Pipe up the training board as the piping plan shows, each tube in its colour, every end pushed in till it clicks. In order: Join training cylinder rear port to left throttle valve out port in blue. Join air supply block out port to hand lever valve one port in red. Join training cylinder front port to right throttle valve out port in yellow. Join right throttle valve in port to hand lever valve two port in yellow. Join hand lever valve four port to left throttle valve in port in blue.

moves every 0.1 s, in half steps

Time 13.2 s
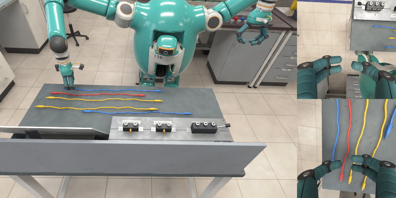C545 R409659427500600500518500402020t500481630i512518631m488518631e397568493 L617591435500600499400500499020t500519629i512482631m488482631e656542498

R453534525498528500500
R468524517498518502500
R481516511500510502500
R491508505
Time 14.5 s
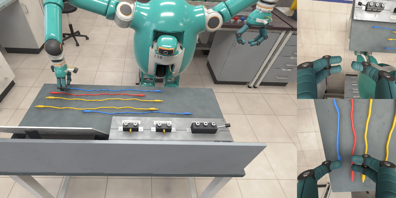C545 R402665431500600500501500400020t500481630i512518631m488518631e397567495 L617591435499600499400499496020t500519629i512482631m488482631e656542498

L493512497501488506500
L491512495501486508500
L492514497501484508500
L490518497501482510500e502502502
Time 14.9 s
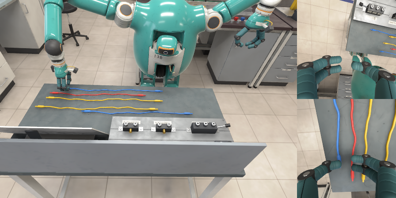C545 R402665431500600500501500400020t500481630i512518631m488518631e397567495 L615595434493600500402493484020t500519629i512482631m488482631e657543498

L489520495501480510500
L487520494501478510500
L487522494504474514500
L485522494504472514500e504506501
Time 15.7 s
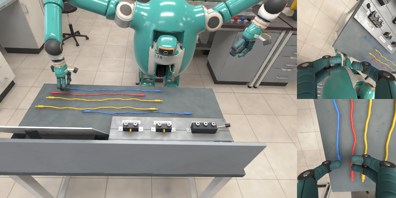C545 R402664431500600500501500400020t500481630i512518631m488518631e397567495 L608605431472596499422476443020t500519629i512482631m488482631e658544498

L483528492511458519500
L482528490511456519500
L482528490513454520500
L482528490515450522500
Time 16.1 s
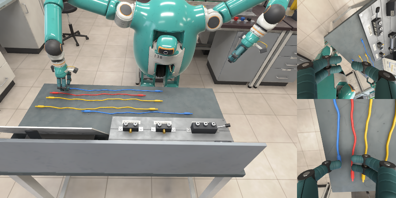C545 R402665431500600500501500400020t500481630i512518631m488518631e397567495 L603612429458591497450474417020t500519629i512482631m488482631e659546497

L482528488517448522500
L484530488519444521500
L486530488521442523500e506510501
L488528486522440525500e508514503
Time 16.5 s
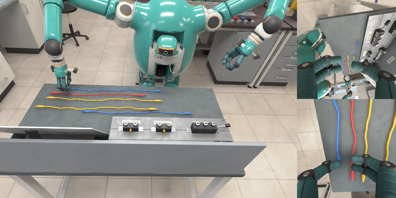C545 R401665431500600500501500400020t500481630i512518631m488518631e397567495 L599618426445583489494484402020t500519629i512482631m488482631e660547497

L490528483524438527500e506510501
L492528483528432528500e504506501
L493526481531430530500e506508501
L496524474531424534500e506508501
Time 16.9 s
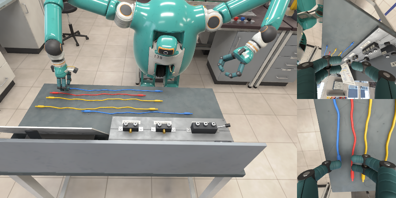C545 R402664431500600500501500400020t500481630i512518631m488518631e398567495 L597623422437575478539506408020t500519629i512482631m488482631e662549497

L501518467532418538500e505504503
L506508461530418540500
L512496456524422539500
L515484451517430534500
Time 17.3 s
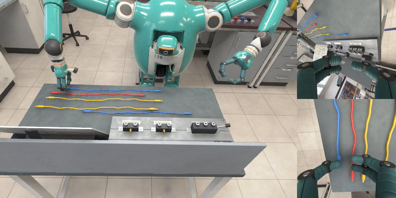C545 R402665431500600500501500400020t500481630i512518631m488518631e397567495 L599624411438561451578545457020t500519629i512482631m488482631e662550498

L517472451510440529500
L520464455505448523500
L520462459501454518500
L519460463500458514500
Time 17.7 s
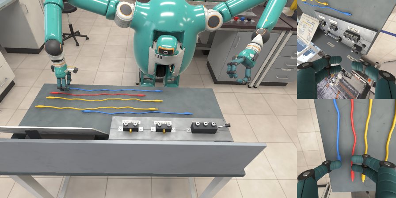C545 R402665431500600500501500400020t500481630i512518631m488518631e397567495 L603616401451554431579561491020t500519629i512482631m488482631e661548499

L518462469502462512500e484480504
L518464473501464510500e487484506
L521466479505462507500e487484506
L520470487507464507500e487484508
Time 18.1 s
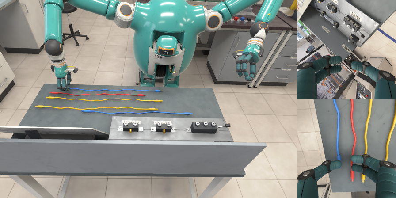C545 R402664431500600500501500400020t500481630i512518631m488518631e398567495 L608608395468553421574566514020t500519629i512482631m488482631e657543500

L520480497511466507500e489484508
L517488504513466506500e489486506
L514490512517468506500e487484508
L511498521521470507500e485484506
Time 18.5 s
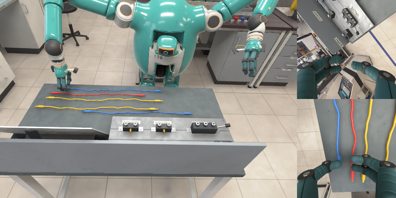C545 R402665431500600500501500400020t500481630i512518631m488518631e398567495 L612605397484561422564567539020t500519629i512482631m488482631e655540502

L506500529523472505500e483482508
L500508540527474504500e483484507
L495510549529476506500e485484508
L488512558533478505500e483482508
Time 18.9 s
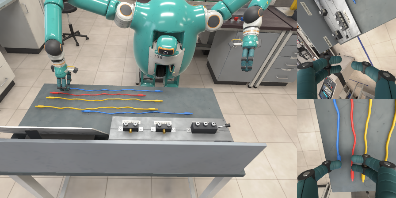C545 R402664431500600500501500400020t500481630i512518631m488518631e398567495 L612607406496575434551558563020t500519629i512482631m488482631e651536504

L481514565535482505500e483484507
L476516572539484507500e483486507
L469508581542486508500e483486508
L462506590544488508500e485486510
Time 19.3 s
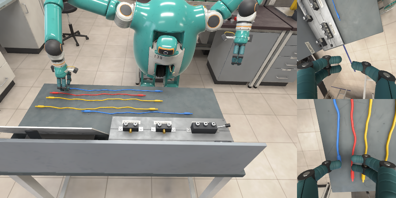C545 R402664431500600500501500400020t500481630i512518631m488518631e398567495 L606610424498591459540538583020t500519629i512482631m488482631e647533506

L457498597544488510500e486488512
L456488601544488512500e490494516
L456468603542482514500e497500525
L465446596536474515500e509512535
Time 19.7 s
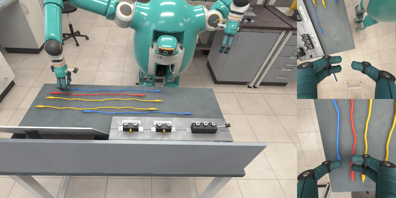C545 R402665431500600500501500400020t500481630i512518631m488518631e397567495 L596606447492599489527513595020t500519629i512482631m488482631e645531510

L488434568522466511500e523526537
R500500500 L508434539507462505500e533538532
L521440517496460503500e536542525
L527444508492458501500e537544519
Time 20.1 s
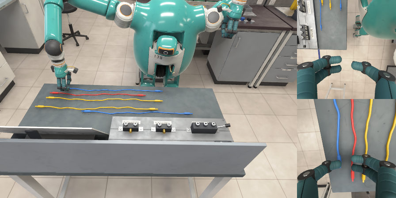C545 R402665431500600500501500400020t500481630i512518631m488518631e398568495 L598592456490599490498510599020t500519629i512482631m488482631e651539518

L529446508490460501500e536542513
L530450510490460501500e535542505
L530452512490460501500e530540500
L532456514490460501500e529540494
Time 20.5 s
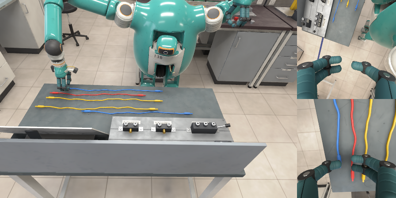C545 R401665431500600500501500400020t500481630i512518631m488518631e397567495 L605581458492598480468517593020t500519629i512482631m488482631e659548520

L532458514490462501500e527538488
L532460512490466501500e526534482
L533466507490470499500e523530475
L536470501487478494500e522526469
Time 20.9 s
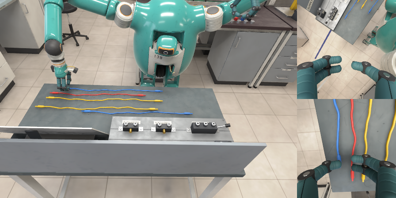C545 R402665431500600500501500400020t500481630i512518631m488518631e398567495 L613572460496595470446523581020t500519629i512482631m488482631e664556517

L542480484486494484500e520522457
L544488457481516468500e518518443
L539496432481538454500e514510429
L524502416484552448500e509504422
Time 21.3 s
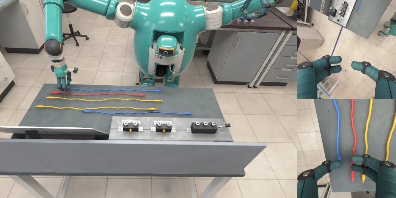C545 R402664431500600500501500400020t500481630i512518631m488518631e398567495 L622570449514589456469546583020t500519629i512482631m488482631e668560505

L501508405490558447500
L473518397495562450500
L447526396497556466500e486492405
L426536408502544484500e478492402
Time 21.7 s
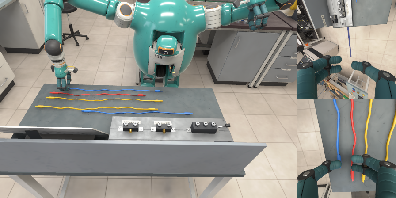C545 R401665431500600500501500400020t500481630i512518631m488518631e398567495 L614574427520581445520552583020t500519629i512482631m488482631e667559485

L408544424506532499500e471488407
L400552439510522511500e465490414
L396556452512514516500e462492417
L396562462515508520500e456496419
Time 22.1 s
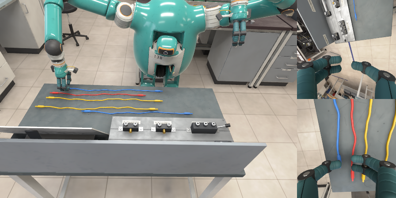C545 R402665431500600500501500400020t500481630i512518631m488518631e398567495 L592585414506586450529546584020t500519629i512482631m488482631e659557464

L397562472517504522500e455498428
L398564482519502520500e450498430
L406566489518498516500e448500435
L411566497518498514500e447500443
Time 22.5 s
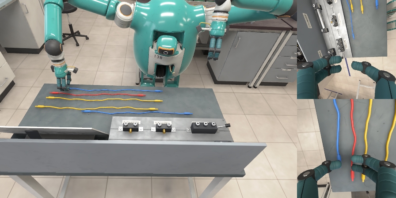C545 R401665431500600500501500400020t500481630i512518631m488518631e398567495 L569600411495593463524537590020t500519629i512482631m488482631e647556448

L415566502518496514500e446502447
L422564507518496510500e445502451
L429566512517496508500e443504456
L432562516515494506500e444500462
